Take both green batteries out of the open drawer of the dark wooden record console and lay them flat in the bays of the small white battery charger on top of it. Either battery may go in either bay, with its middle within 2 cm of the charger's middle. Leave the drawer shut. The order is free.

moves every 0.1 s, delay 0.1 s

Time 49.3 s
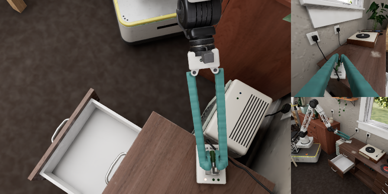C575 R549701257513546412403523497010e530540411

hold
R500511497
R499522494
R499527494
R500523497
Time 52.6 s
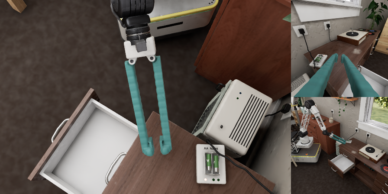C575 R507705268515551415401514491019e503538416

R447510514501499504500
R448512514501499503500
R448513514501500503500
R449516514501500503500
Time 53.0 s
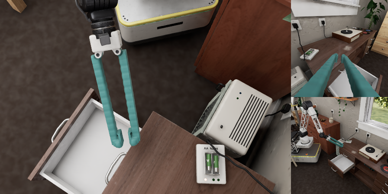C575 R484709275516553416401510488019e489539418

R450518514501500503500
R450521514501500503500
R452522514501500503500
R453524514501500503500
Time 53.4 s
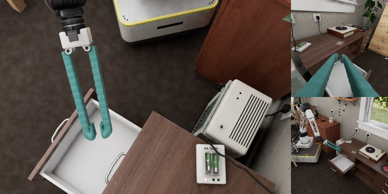C575 R460718282515554417401506486019e469545416

R454526514501500502500
R454527514501500502500
R454528514501500502500
R454528515501500502500
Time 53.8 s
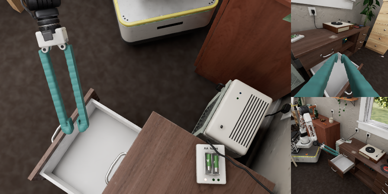C575 R442728288515555418401504485019e456552415

R455528515501500502500
R454527514501500502500
R455528514
R456529513501500502500
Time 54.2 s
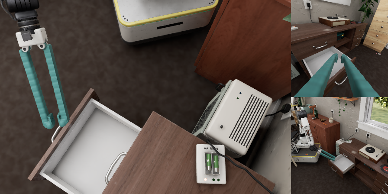C575 R422741295515556419401502483019e438562415

R460534512
R465540510501501502500
R476547507
R487552503
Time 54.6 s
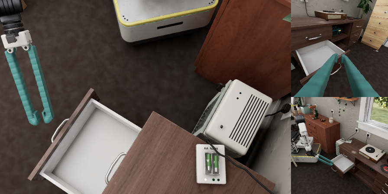C575 R405755300515557419402501482019e421574414

R497554499
R505550497500501501500
R512536494
R515521491
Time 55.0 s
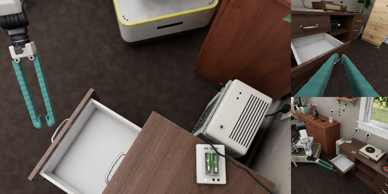C575 R402778300515557419402501483019e410593406

R511508493
hold
R500499500
hold
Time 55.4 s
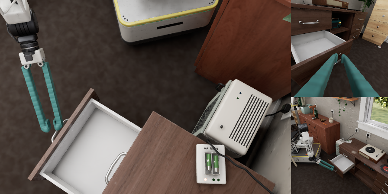C575 R407784298514557419401500483019e411597400

hold
R500499500
R500499500
R500498500
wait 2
